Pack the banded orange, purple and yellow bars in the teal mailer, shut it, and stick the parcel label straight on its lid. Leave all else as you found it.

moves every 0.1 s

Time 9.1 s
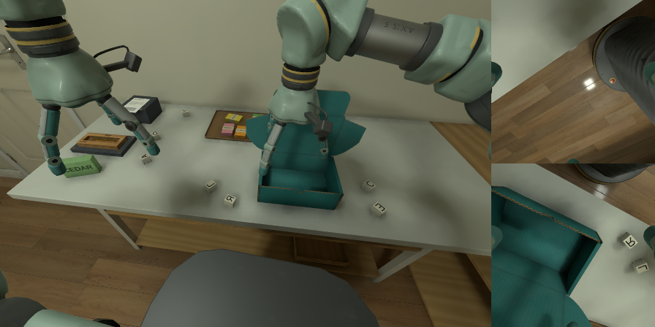C545 R521573335500600500402500520142t500418647i571541647m429541647e584526305 L438556321500600500598500480142t500582647i571459647m429459647e377522296

R501499499 L501499499
R501496499 L501496499
R501490499e499492501 L501490499e501492501
R501481498e499483501 L501481498e501483501
R500472498e499475500 L501472498e501474501
R501468498e499472500 L501468498e502471501
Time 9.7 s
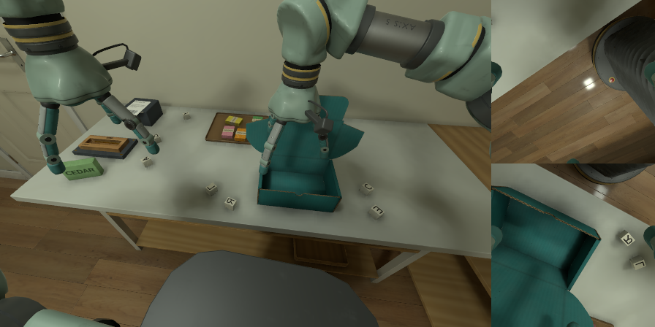C545 R521572335500600500402500520142t500418647i571541647m429541647e584525305 L438556321500600500598500480142t500582647i571459647m429459647e378522296

R501470498e498473500 L501469498e502472501
R501472499e499474500 L501472499e501474501
R501474499e499476501 L501474499e501475501
R500474499e499476501 L501474499e501476502
R500477498e500478502 L501477499e500477502
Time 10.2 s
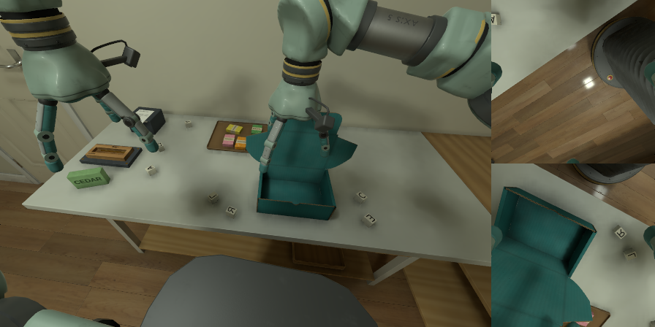C545 R521571335500600500402500520142t500418647i571541647m429541647e583523305 L438554321500600500598500480142t500582647i571459647m429459647e378520296

R501484498e500483502 L501483498e499482502
hold
hold
L501499499
hold
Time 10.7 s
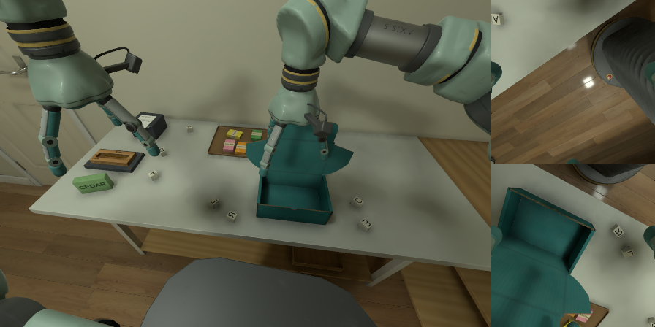C545 R521573335500600499402500520142t500418647i571541647m429541647e584526305 L438557321500600500598500480142t500582647i571459647m429459647e377523296

hold
hold
B500501498
B498505493
B496511484
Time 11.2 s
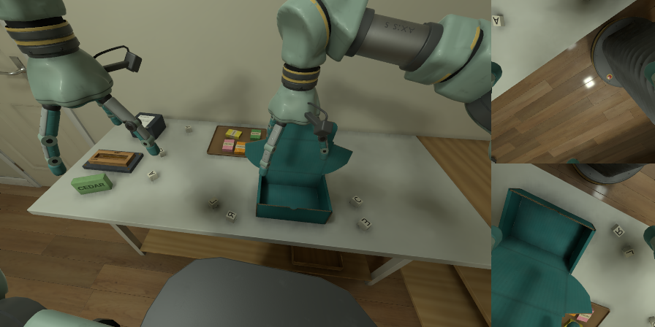C545 R521573335500600500402500520142t500418647i571541647m429541647e583526305 L438556321500600500598500480142t500582647i571459647m429459647e377522296

B493518473
B491524463
B489531454
B487537446
B486542439
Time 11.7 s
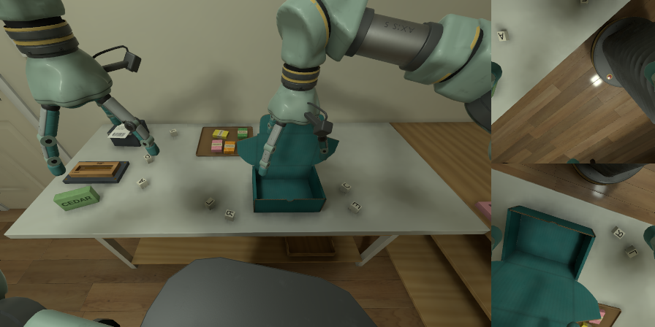C545 R521573335500600500402500520142t500418647i571541647m429541647e584526307 L438556321500600500598500480142t500582647i571459647m429459647e377522294

B484546432
B484550425
B483554419
B482557416
B481559413
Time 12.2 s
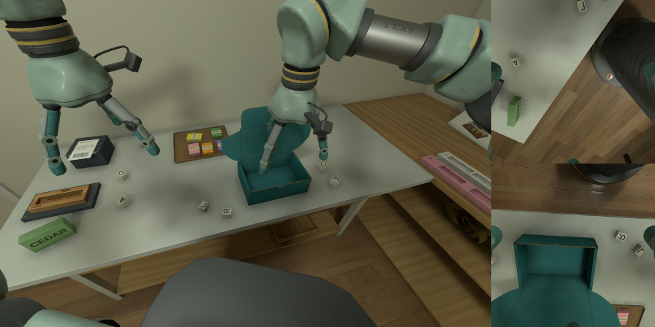C545 R521573335500600500402500520142t500418647i571541647m429541647e584526308 L438556321500600500598500480142t500582647i571459647m429459647e378522294

B481560411
B481561410
B481561411
B481560412
B482557415
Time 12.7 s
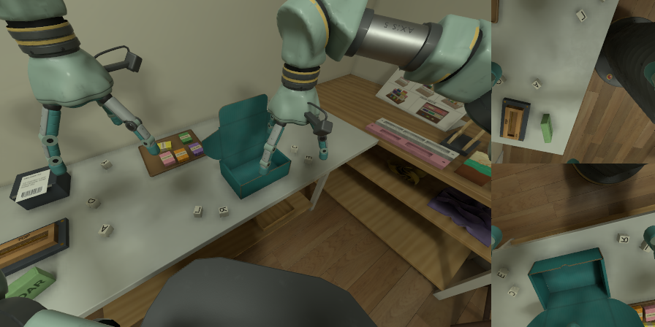C545 R521573335500600500402500520142t500418647i571541647m429541647e584526309 L438556321500600500598500480142t500582647i571459647m429459647e378522294

B483555419
B484552424
B484548429
B485543435
B487538443
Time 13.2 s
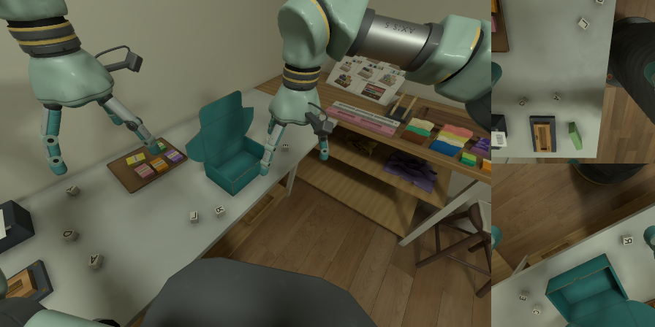C545 R522573335500600500402500520142t500418647i571541647m429541647e585526307 L438556321500600500598500480142t500582647i571459647m429459647e379522295

B489532452
B491526461
B493520470
B495514479
B497507490
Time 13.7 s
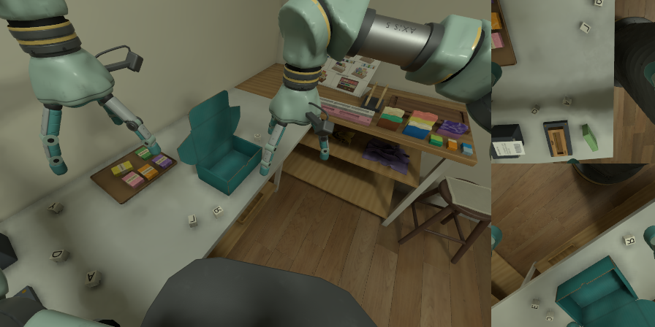C545 R522573335500600500402500520142t500418647i571541647m429541647e585526305 L439556321500600500598500480142t500582647i571459647m429459647e379522296

hold
hold
hold
hold
hold
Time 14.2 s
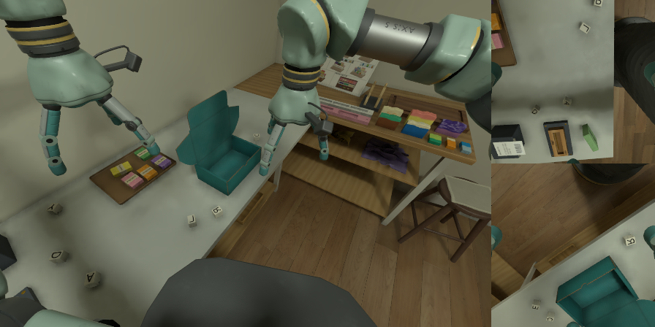C545 R521573335500600500402500520142t500418647i571541647m429541647e584526305 L438556321500600500598500480142t500582647i571459647m429459647e377522296

hold
hold
hold
L496499510500486500500t500498500i498501500m502501500
L489500521500472500500t500490500i491505500m509505500
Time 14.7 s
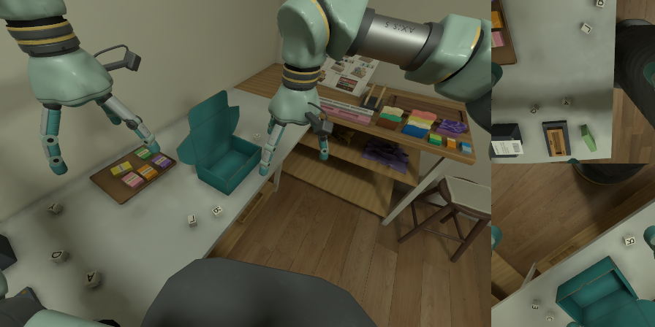C545 R521573335500600500402500520142t500418647i571541647m429541647e584526305 L437556323500600500599500488142t500581647i570460647m430460647e377522296

L484504529500461500500t500488500i490506500m510506500
L484508528500459500500t500489500i490506500m510506500
L486515526500459500500t500493500i491505500m509505500
L487520523500459501500t500494500i490506500m510506500
L488524522501459501500t500495500i490506500m510506500
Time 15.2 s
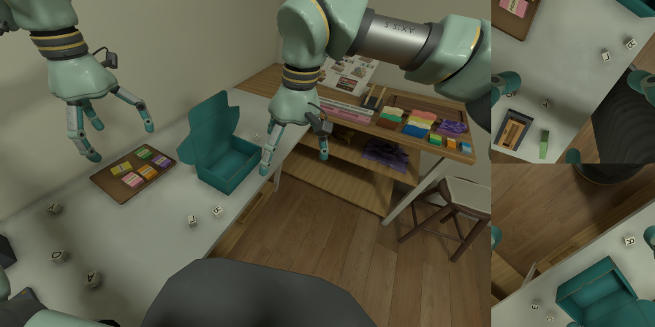C545 R521573335500600500402500520142t500418647i571541647m429541647e584526305 L430562335501600499588500547110t500565647i554469647m446469647e376527297

L488525522501459501500t500494500i490505500m510505500
L488525522501459500500t500493500i490506500m510506500
L488525522500459500500t500492500i490506500m510506500
L489525521500459500500t500492500i490506500m510506500
L489525521500459500500t500492500i490506500m510506500
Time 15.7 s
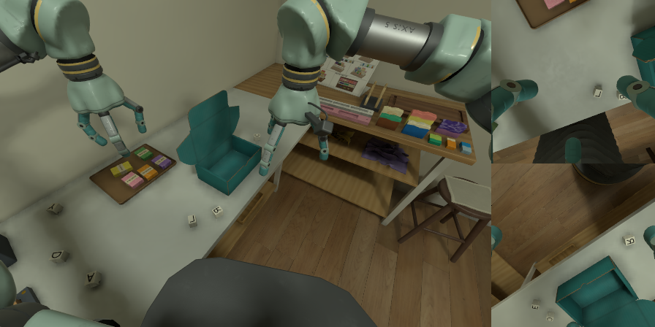C545 R521573335500600500402500520142t500418647i571541647m429541647e584526305 L425574345501600499544500590081t500554647i539477647m461477647e375535299

L489525522501458500500t500491500i496503500m504502500
L488525522501458500500t500492500i495503500m505503500
L488526522501458501500t500489500
L488525522500459501500t500497500i494503499m506503499
L488525522500459501500t500486497i481511494m519511494
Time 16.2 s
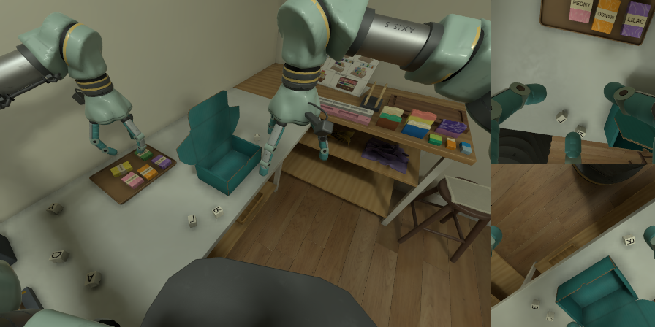C545 R521573335500600500402500520142t500418647i571541647m429541647e584526305 L420586355500600500483500598061t500543647i532482646m468482646e376542302

L489525522500459500500t500498499i498501499m502501499
L489526521501459500500t500488497i491505497m509505497
L489526521501459500500t500502501i510494502m490494502
L489526520501459500500m492496502
L489526520500459500500i508495502
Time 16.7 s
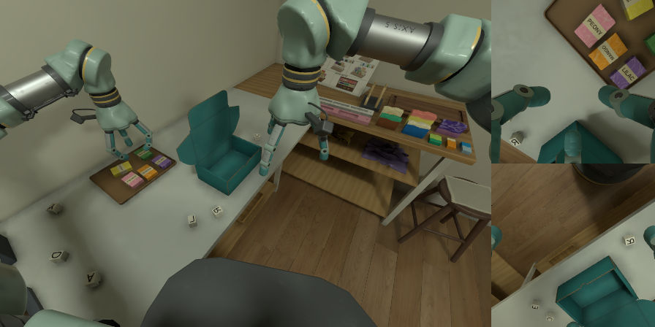C545 R521573335500600500402500520142t500418647i571541647m429541647e584526305 L414598365500600500429500570056t500537646i531482646m469482646e378549305

L490528518500459500500
L490528518500459500500
L491529517501458501500
L491530517501458501500
L492531516501459501500
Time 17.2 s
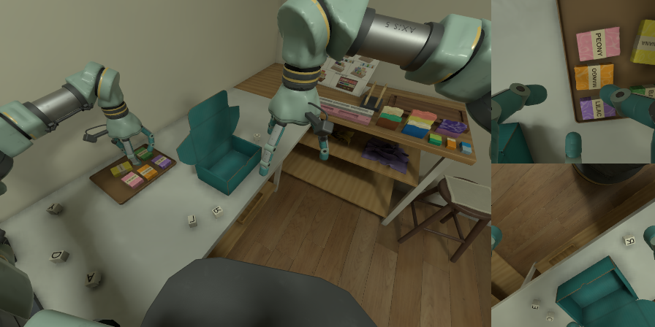C545 R521573335500600500402500520142t500418647i571541647m429541647e584526305 L410611373500600500401500515060t500538646i532481646m467481647e381557308

L492531515500459500500
L492531515500459500500
L492529514500461500500
L495520509501473500500
L498509504501486500500
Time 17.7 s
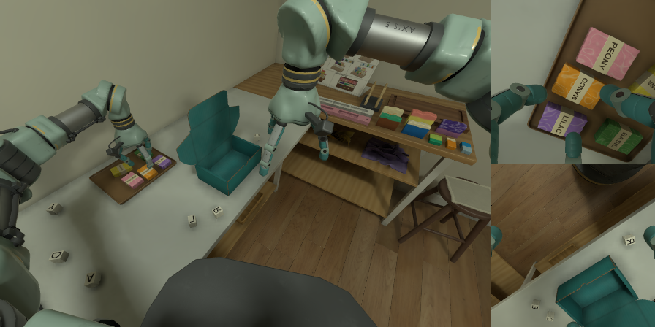C545 R521573335500600500402500520142t500418647i571541647m429541647e584526304 L406623379500600500407500464060t500538646i532481646m467481647e385565312

hold
hold
hold
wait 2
L501497498
L501496498
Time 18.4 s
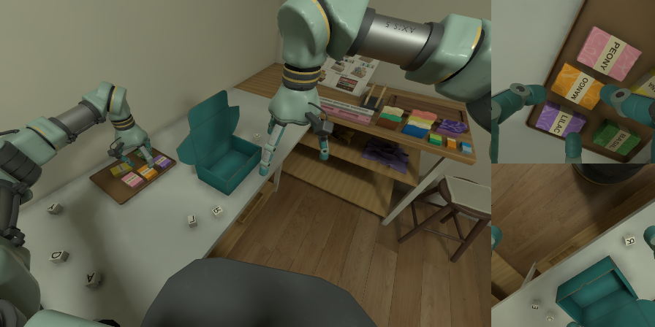C545 R521573335500600500402500520142t500418647i571541647m429541647e584526305 L406624380500600500408500461060t500538646i532481646m467481647e385566312

L501496497
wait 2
L501498499
hold
L501503499
L500515500
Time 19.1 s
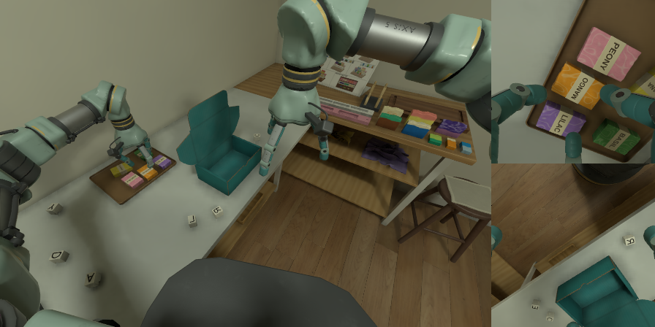C545 R521573335500600500402500520142t500418647i571541647m429541647e584526305 L406624379500600500408500461060t500538646i532481646m467481647e385566312

L500524501
L500525501
L500519500
L500515499
L500512499
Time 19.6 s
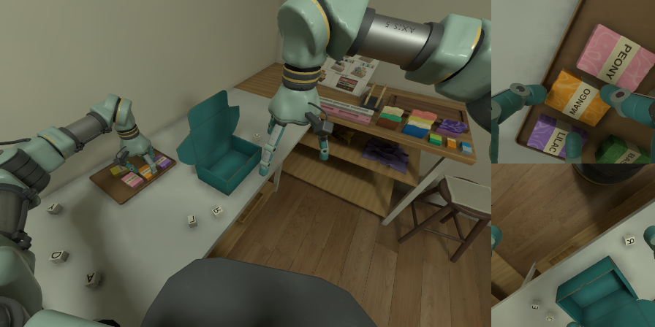C545 R521573335500600500402500520142t500418647i571541647m429541647e584526305 L406634380500600500408500461060t500538646i532481646m467481647e386570312

hold
L500503498t500499500i498501500m502501500
L499502496t500495499i494504499m507503499
L498502496t500492498i490506497m511506497
L496501498t500501500i501499500m499499500
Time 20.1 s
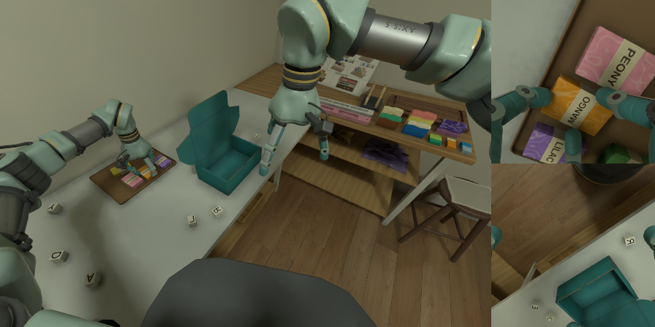C545 R521573335500600500402500520142t500418647i571541647m429541647e584526305 L406636380500600500408500461049t500534645i528484645m473484646e386572311

L495500501t500504501i505497501
L493501503t500505502i506497502m493496502
R500499499 L494503503t500502501i504498502m496498501
L496505502i502500501m499500500
L499505500t500495500i501500500m504503500
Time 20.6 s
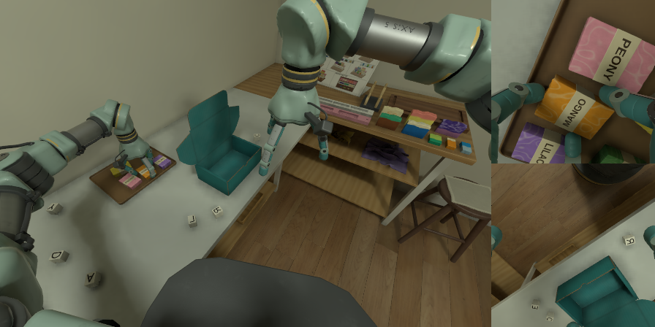C545 R521573335500600500402500520142t500418647i571541647m429541647e584526305 L403638381500600500408500461060t500537647i534480647m468481647e387572312

L502503498i500500499
L504500497t500495500i499500499m504502500
Lt500498499i494503499m504502499
Lt500494498i489506498m509505497
Lt500490497i484509496m513508495
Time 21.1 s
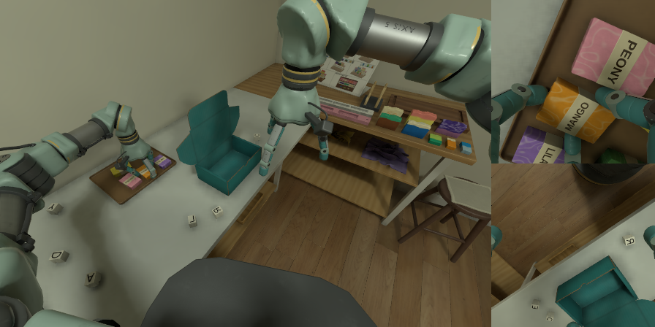C545 R521573335500600500402500520142t500418647i571541647m429541647e584526305 L404639381500600500408500461051t500533646i530483646m472483646e387573312

Li487507496
Lt500488496i489506497m513510495
Li492505497
Lm512511495
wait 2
L501484498m512512495
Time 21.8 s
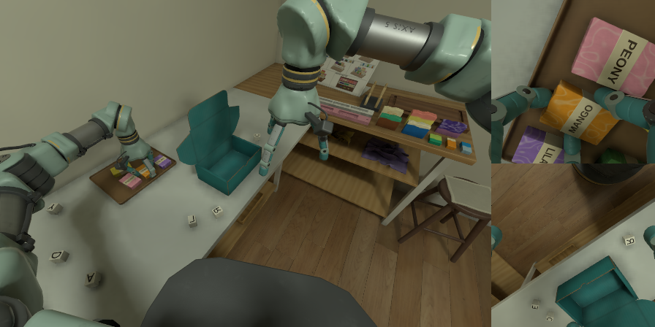C545 R521573335500600500402500520142t500418647i571541647m429541647e584526305 L404639381500600500408500461048t500532646i527484645m473483646e387573312

L501469498
L504450497m511513495
L508441495
L514436492
L519436491500499501500
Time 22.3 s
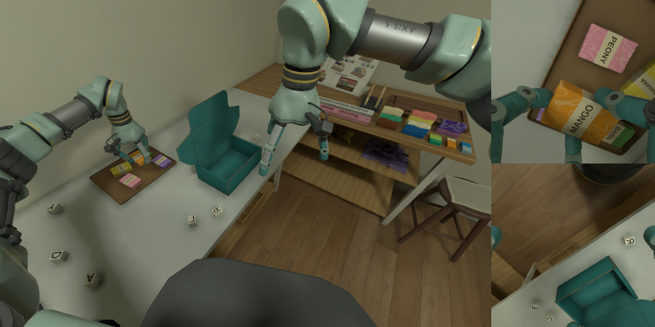C545 R521573335500600500402500520142t500418647i571541647m429541647e584526305 L407617379500600501408501461048t500532646i526484645m472484646e385564311

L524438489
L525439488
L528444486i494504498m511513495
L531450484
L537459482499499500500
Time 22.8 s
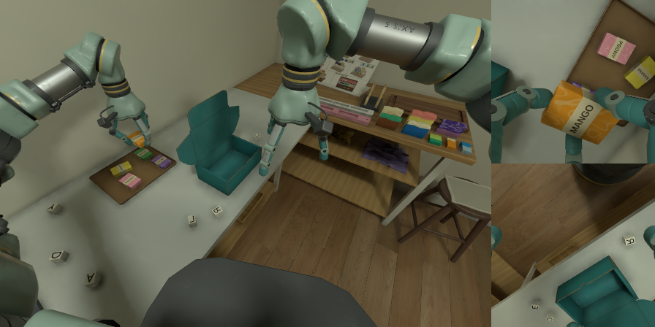C545 R521573335500600500402500520142t500418647i571541647m429541647e584526305 L418593374499600501408500460048t500532646i526484645m472485646e385552313

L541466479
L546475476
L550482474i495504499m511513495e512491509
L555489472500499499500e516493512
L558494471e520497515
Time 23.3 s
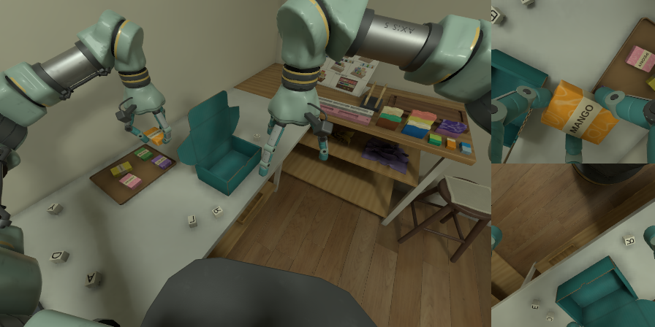C545 R521573335500600500402500520142t500418647i571541647m429541647e584526305 L439585364500600500409500459048t500532646i526484646m472485646e390546316

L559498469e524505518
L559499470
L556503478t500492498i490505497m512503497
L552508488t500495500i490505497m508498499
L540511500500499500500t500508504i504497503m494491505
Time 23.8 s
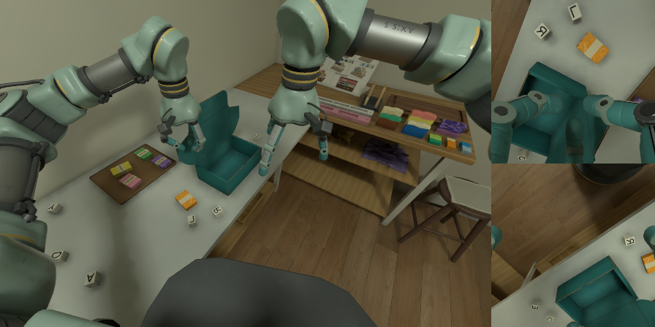C545 R521573335500600500402500520142t500418647i571541647m429541647e583526305 L463586355500600500409500458019t500519643i515491642m487493641e401548324

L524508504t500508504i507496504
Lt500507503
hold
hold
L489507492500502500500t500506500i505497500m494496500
